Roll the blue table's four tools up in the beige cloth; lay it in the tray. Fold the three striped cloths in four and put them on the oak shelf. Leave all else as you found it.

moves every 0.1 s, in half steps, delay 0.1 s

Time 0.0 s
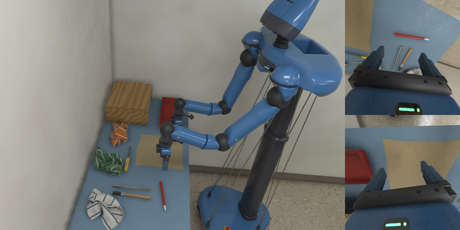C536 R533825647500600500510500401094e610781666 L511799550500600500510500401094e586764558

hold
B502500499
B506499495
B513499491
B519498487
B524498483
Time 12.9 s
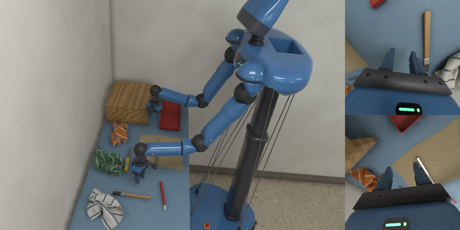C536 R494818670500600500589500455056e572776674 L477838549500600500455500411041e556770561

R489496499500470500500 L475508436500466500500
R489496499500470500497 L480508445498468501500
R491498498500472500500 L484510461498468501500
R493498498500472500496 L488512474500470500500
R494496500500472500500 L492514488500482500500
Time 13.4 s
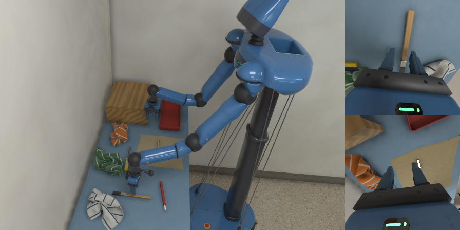C536 R492817669500600500598500479045e570775674 L472840536500600500482500402041e548764555

R496498499500474500500 L496516495
R500500500501484502500 L499524496
L497528497
R500498500500500500500 L498532499
L498532501
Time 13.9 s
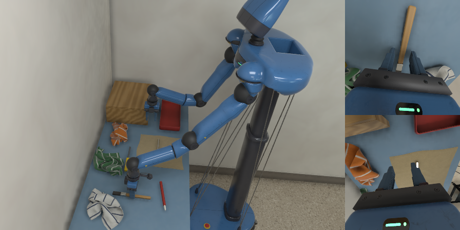C536 R491817669500600500600500495045e569775674 L471847534500600500488500401041e543759553

R500500500 L500520500
hold
hold
hold
L500500500500500500493
hold
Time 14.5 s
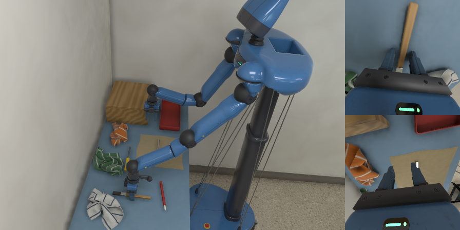C536 R491817669500600500600500494045e569775674 L471851534500600500487500401041e540756552

hold
hold
L500498500500500500493
hold
L502500499500500500493
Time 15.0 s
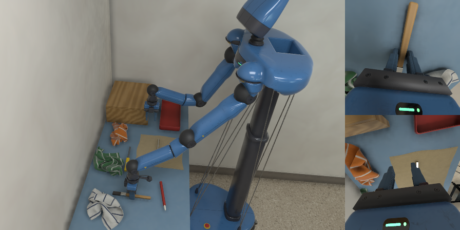C536 R491817669500600500600500494045e569775674 L471851534500600500487500401027e540755552

hold
L500500500500500500493
hold
L500498500500500500494
hold
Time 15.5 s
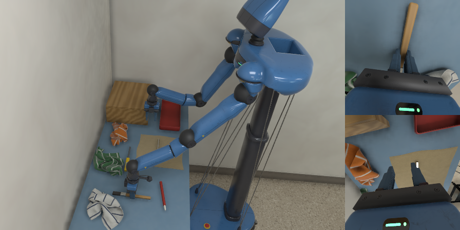C536 R491817669500600500600500494045e569775674 L471851534500600500487500401015e539755552

L501500502500500500494
hold
hold
hold
L502480501
L503460503
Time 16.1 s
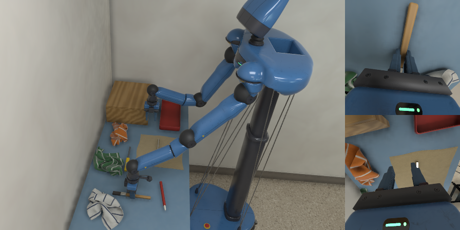C536 R491817669500600500600500494045e569775674 L471850534500600500487500401015e542758553

L507458508500502500500
L510466514500506500500
L513476521500516500500
L512484528500526500500
L516488541500532500500
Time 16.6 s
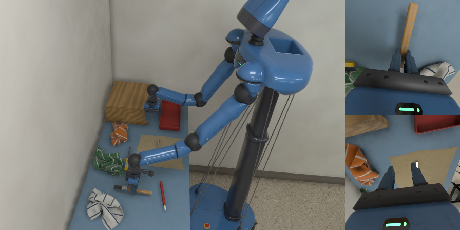C536 R491817669500600500600500494045e569775674 L473841538500600500479500402015e550765557

L522490554500532500500
L526490565500532500500
L528490573500532500500
L532492580502532499500
L533494582502532499500
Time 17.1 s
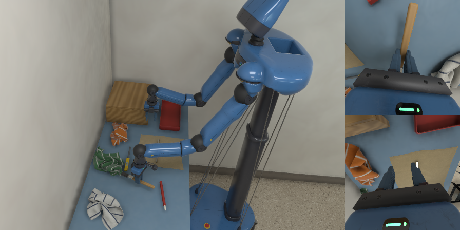C536 R491817669500600500600500494045e569775674 L479838553499600499452499412015e558772563

L531496583500532500500
L529496583500532500500
L526496580500532500500
L525498576501532498500
L523500577501532498500
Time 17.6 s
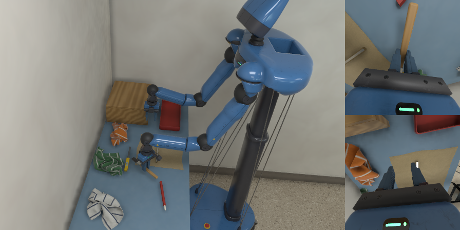C536 R491817669500600500600500494045e569775674 L487837578500600499425499433015e568777573

L521500577500532500500
L522502581500530500500
L521504586502530499500
L522504587502532499500
L521504586500532500500
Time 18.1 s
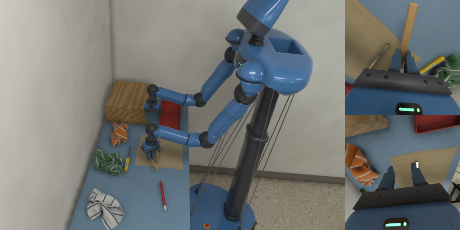C536 R491817669500600500600500494045e569775674 L493838599500600500410500456015e570777578

L518504582501532502500
L516504577502530501500
L515506566502530499500
L513508557500532500500
L510508541500532500500
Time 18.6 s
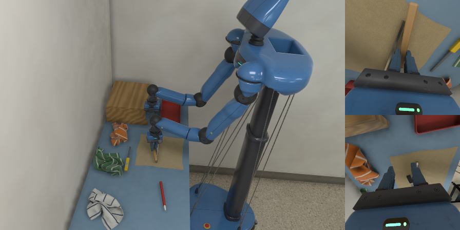C536 R491817669500600500600500494045e569775674 L498840622500600500401500488015e570776587

L506508527500528500500
L502510514500516500500
L502514506500506500500
L501518502
L501520502
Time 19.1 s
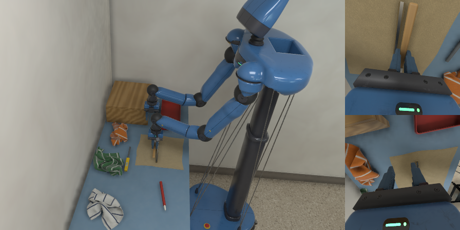C536 R491817669500600500600500494045e569775674 L499842628500600499400500505015e569775589

L501522502
L501522502
L500514500
hold
hold
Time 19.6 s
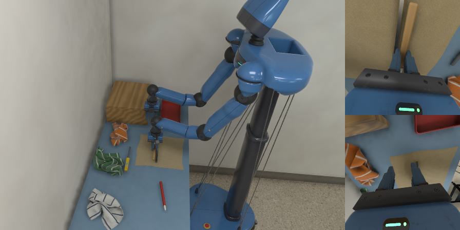C536 R491817669500600500600500494045e569775674 L499847628500600500400500506015e568774590

hold
L502500499
L502500499500500500510
L500498500500500500509
hold
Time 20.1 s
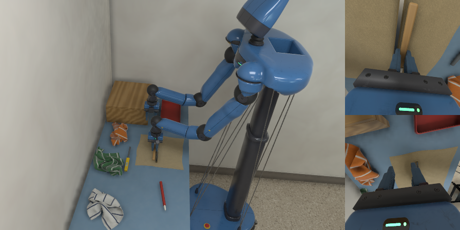C536 R491817669500600500600500494045e569775674 L499847628500600500400500506015e568774589

hold
hold
hold
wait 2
L501482498
L503464495
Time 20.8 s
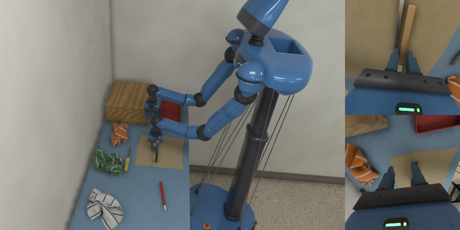C536 R491817669500600500600500494045e569775674 L499847628500600500400500506024e568774589

L503464491
L502472487500500500503
L504482478500498500500
L506488469500496500505
L509492453499496498500
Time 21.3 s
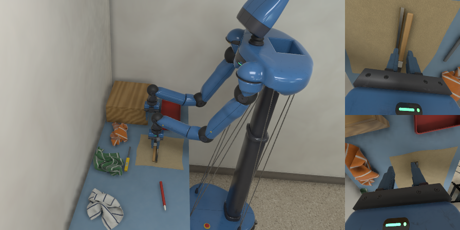C536 R491817669500600500600500494045e569775674 L500839625499600500400499505024e571776587

L511496438500496500504
L513496423500494500500
L514496413500494500503
L516496406500496500500
L517496403500496500500
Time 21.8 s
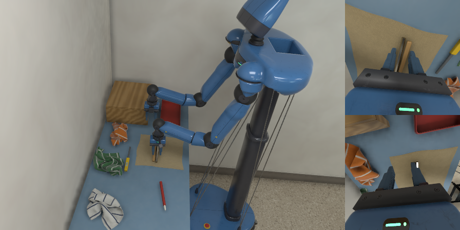C536 R491817669500600500600500494045e569775674 L503838606500600500400500500035e578780579

L515498402498496501500
L515498402498496499505
L514498406499496498500
L511500411500496500500
L512502413498494501500
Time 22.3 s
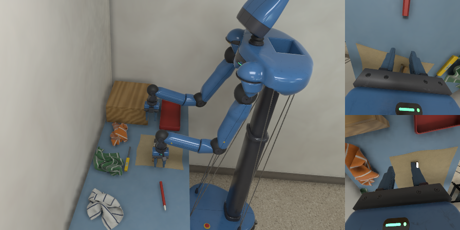C536 R491817669500600500600500494045e569775674 L507837579500600501400500496040e587783571

L511504411498494501500
L512508407498496501500
L512512407498496501500
L509514412500496500500
L508516421500494500500
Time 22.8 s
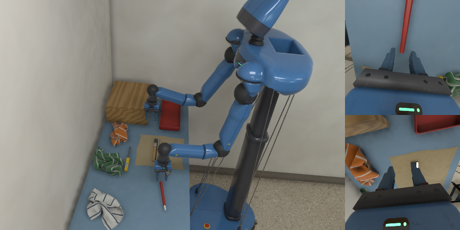C536 R491817669500600500600500494045e569775674 L511839552500600500400500491040e589783566

L507518438498494499500
L506520457498496499500
L503522476
L501526489
L500530494
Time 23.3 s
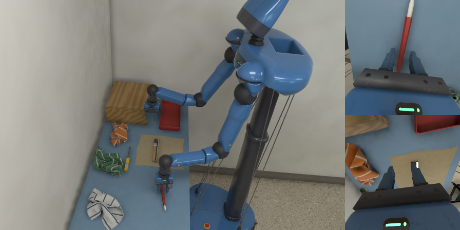C536 R491817669500600500600500494045e569775674 L512845539500600500401500488040e588783564

L501532496
L501520498
L500506500
hold
hold
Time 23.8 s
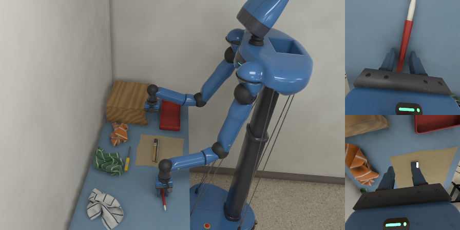C536 R491817669500600500600500494045e569775674 L512851538500600500401500488040e587783564

L502500499500500500493
hold
L500500500
hold
L501500502500500500493
hold
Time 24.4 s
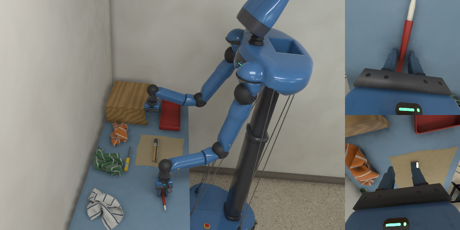C536 R491817669500600500600500494045e569775674 L512851538500600500401500488027e587783564

L500500500500500500493
hold
L500500500500500500493
hold
L500500500500500500494
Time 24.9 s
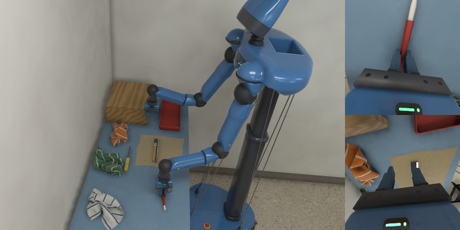C536 R491817669500600500600500494045e569775674 L512851538500600500401500488015e587783564

hold
L502500499500500500494
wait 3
L499480504
L498460507
L499458511
L499466517
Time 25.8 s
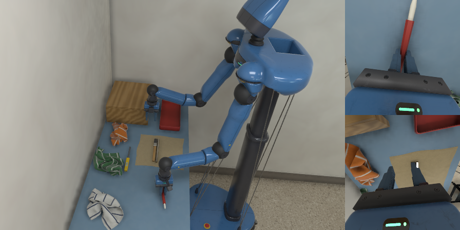C536 R491817669500600500600500494045e569775674 L512845539500600500401500488015e588783564

L498474528500502500500
L495480541500504500500
L492482559500506500500
L491484576500506500500
L491486590502506499500
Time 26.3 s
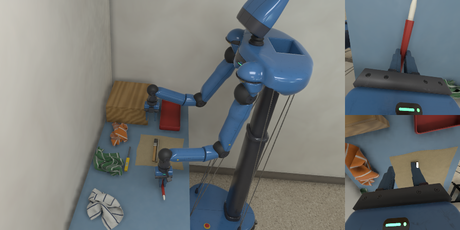C536 R491817669500600500600500494045e569775674 L511839548500600499400500490015e589783566

L490488601502506499500
L489490605500506500500
L489492605500506500500
L490494601502504501500
L490496595502504501500
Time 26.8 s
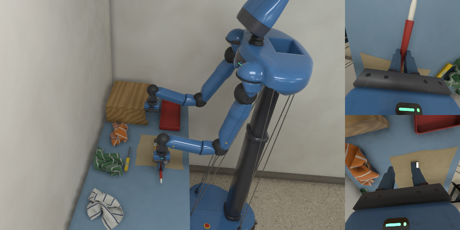C536 R491817669500600500600500494045e569775674 L508836576500600499400500496015e588783570

L492498592502504499500
L493500590502504499500
L492502592502504499500
L493504596500504500500
L494504593500504500500
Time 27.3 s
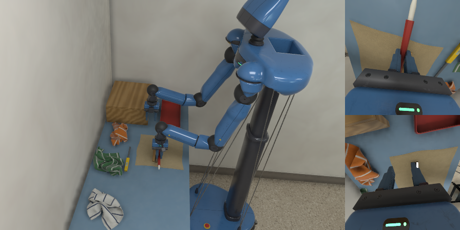C536 R491817669500600500600500494045e569775674 L506836602500600500400500500015e581781577

L495506589502504501500
L494506579502504501500
L495508568500504500500
L498508551500504500500
L499508534
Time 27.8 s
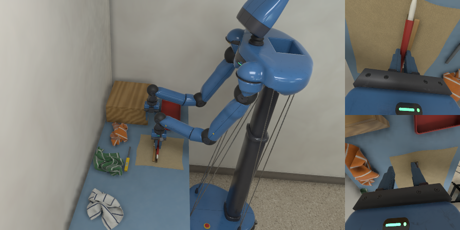C536 R491817669500600500600500494045e569775674 L504838625500600499400500504015e574777586

L499512519502502499500
L500514508
L501516502
L501520502
L501522502
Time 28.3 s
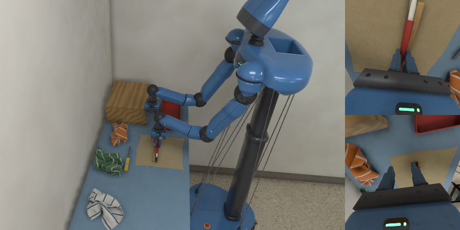C536 R491817669500600500600500494045e569775674 L504842631500600500400500505015e572776589

L501522502
hold
L500504500
L500500500
hold
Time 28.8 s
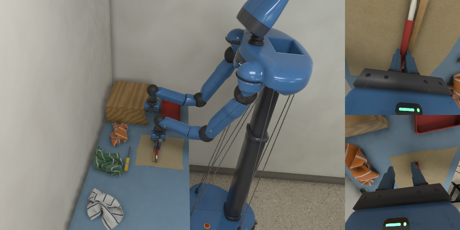C536 R491817669500600500600500494045e569775674 L504847631500600500400500506015e571776589

hold
hold
L500498500500500500510
L500498500500500500508
hold
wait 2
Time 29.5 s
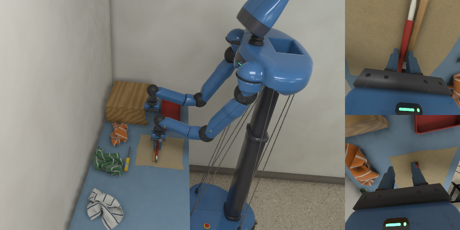C536 R491817669500600500600500494045e569775674 L504847631500600500400500505024e571776589

hold
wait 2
L500484500
L499468498
L499462498
L496464495500500500505
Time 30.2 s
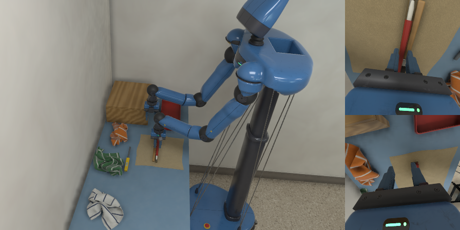C536 R491817669500600500600500494045e569775674 L504842631500600500400500505023e572776589

L481462485
L463462473500500500509
L439462457
L422462446500500500504
L417468445
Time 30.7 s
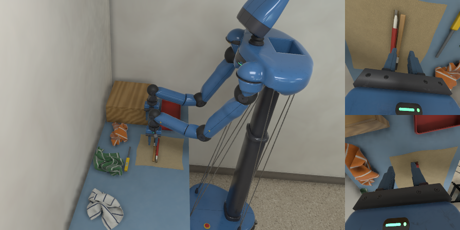C536 R491817669500600500600500494045e569775674 L493831623500600500400500505036e567774588

L418474447
L426480453498500501500
L434486461
L438488466
L438490468
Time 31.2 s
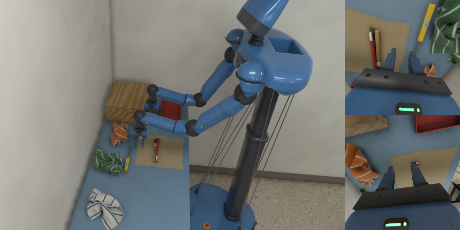C536 R491817669500600500600500494045e569775674 L472826610500600500400500506036e550765587

L439494470
L446496472
L468496484
L490496495
hold
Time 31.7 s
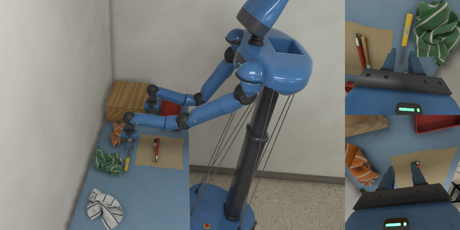C536 R491817669500600500600500494045e569775674 L459825604500600500400500506036e536752585

L502498501
hold
hold
R500504500 L500506500
R500518500e500518500 L500518500e500518500
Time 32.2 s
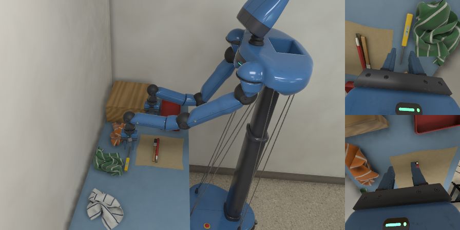C536 R491817669500600500600500494045e569775674 L460825604500600500400500505036e536752585

R500534500e500536500 L500532500e500536500
R500544500e500544500 L500544500e500542500
R500548500e500542500 L498548501e498538501
R500546500e500542500 L500546500e498538501
R500536500e500540500 L500536500e502542499
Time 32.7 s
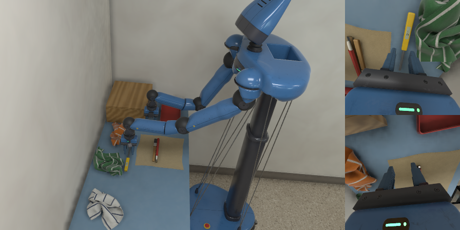C536 R491828669500600500600500494045e569783674 L460836604500600500400500505036e536760585

R500518500e498532501 L502520499e504538499
R502504499
hold
hold
hold
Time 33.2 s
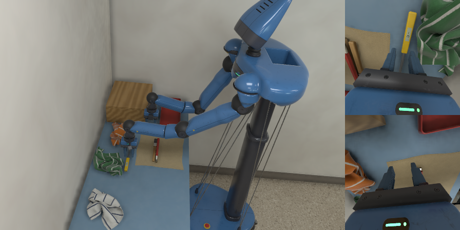C536 R491832669500600500600500494045e569790674 L460839604500600500400500505036e537767585

R500500500
L496506499501500502500
L491516497500500506500
L488522495501500510500
L491524497501500512500
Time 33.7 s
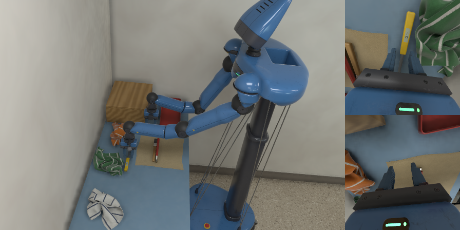C536 R491832669500600500600500494045e569790674 L458842603497600500400497506036e536767585

L493524498501500510500
L496522499
L498522501
L500522500
L500516500
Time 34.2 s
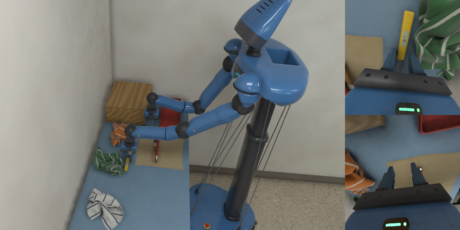C536 R491832669500600500600500494045e569790674 L457849603491600500401491505036e537767585

hold
hold
hold
L502498499500500500493
hold
L501500502
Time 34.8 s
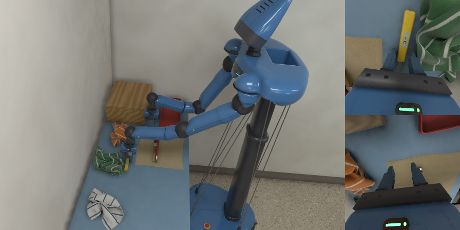C536 R491832669500600500600500494045e569790674 L457850603491600500401491505036e536767585

hold
L500500500500500500493
hold
L500498500500500500493
hold
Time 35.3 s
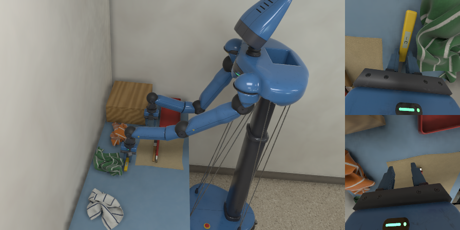C536 R491832669500600500600500494045e569790674 L457850603491600500401491505022e536767585

hold
hold
L504484501500500500493
L509472502
L516470504
L521472506
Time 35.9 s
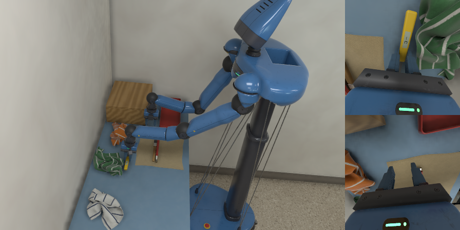C536 R491832669500600500600500494045e569790674 L458846603491600500401491505020e540771585

L533476513499500498500
L549480523501500496500
L563482536501500496500
L574482545498500494500
L576486546498500494500
